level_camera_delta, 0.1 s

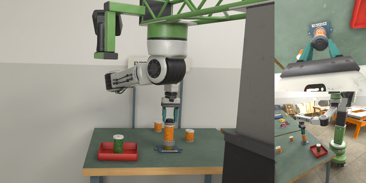R 190 349 1337, 0 100 0, -99 0 -11, 52. Base. Camera 1376, 0 15 99, 100 -3 0

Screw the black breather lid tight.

R500500500500441500500 B500500500
